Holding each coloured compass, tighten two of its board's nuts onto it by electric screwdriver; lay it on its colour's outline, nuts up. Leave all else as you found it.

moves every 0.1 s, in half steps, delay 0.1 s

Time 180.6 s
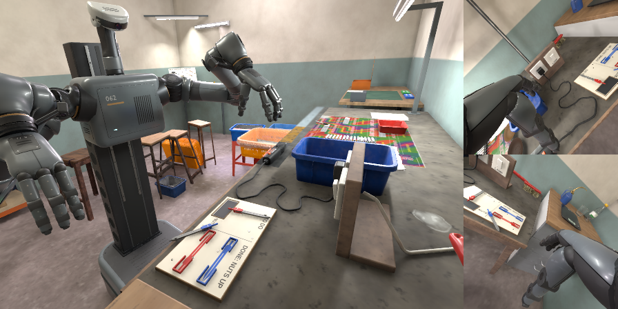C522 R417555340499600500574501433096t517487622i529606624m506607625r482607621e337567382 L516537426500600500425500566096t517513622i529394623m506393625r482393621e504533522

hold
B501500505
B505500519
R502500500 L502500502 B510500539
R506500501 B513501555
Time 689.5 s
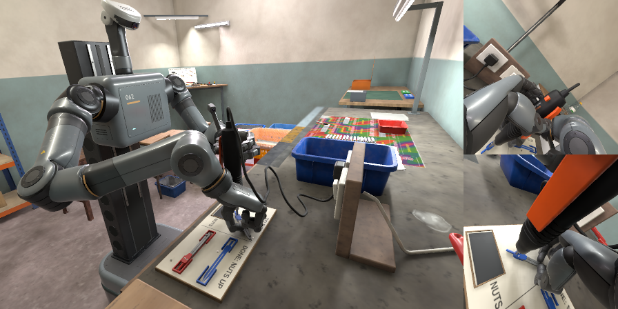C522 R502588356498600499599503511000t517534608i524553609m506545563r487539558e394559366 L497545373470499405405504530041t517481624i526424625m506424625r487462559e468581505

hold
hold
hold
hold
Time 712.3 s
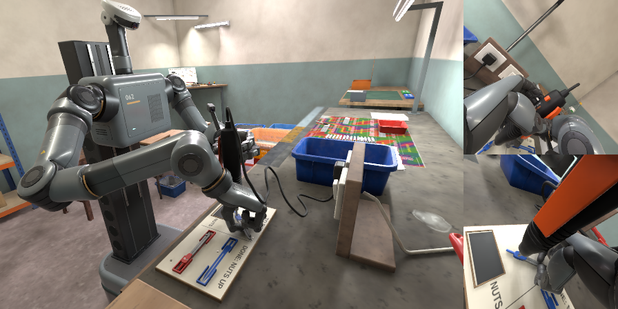C522 R502588356498600499599503511000t517534608i524553609m506545563r487539558e394559366 L497545371470499405405504530041t517481624i526424625m506424625r487462559e467581503

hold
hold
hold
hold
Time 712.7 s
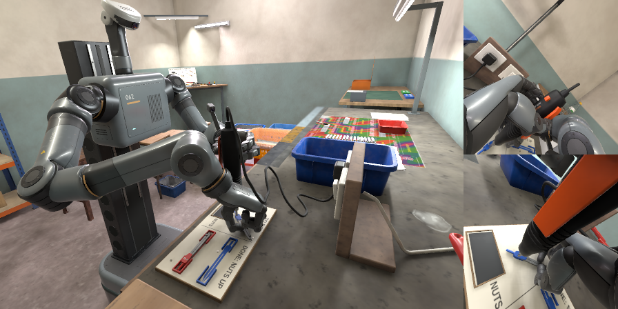C522 R502588356498600499599503511000t517534608i524553609m506545563r487539558e394559366 L497545371470499405405504530041t517481624i526424625m506424625r487462559e467581503

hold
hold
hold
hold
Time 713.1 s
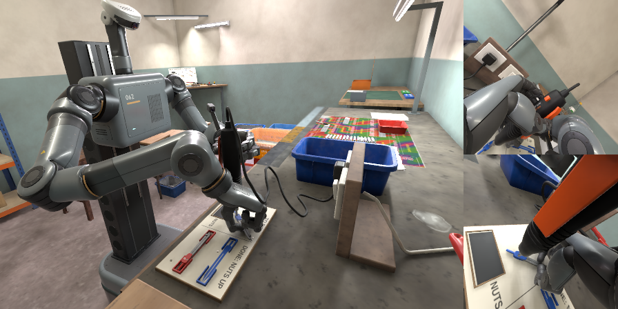C522 R502588356498600499599503511000t517534608i524553609m506545563r487539558e394559365 L497545371470499405405504530041t517481624i526424625m506424625r487462559e467581503

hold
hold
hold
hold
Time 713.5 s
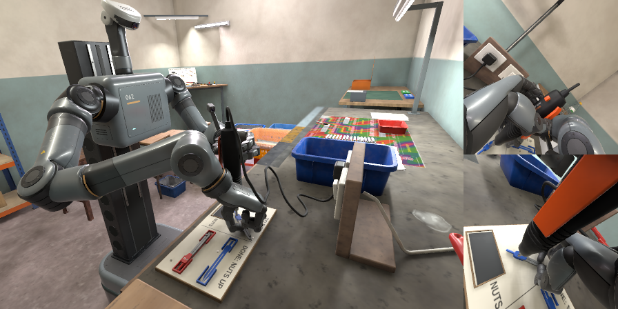C522 R502588356498600499599503511000t517534608i524553609m506545563r487539558e394559366 L497545371470499405405504530041t517481624i526424625m506424625r487462559e467581503

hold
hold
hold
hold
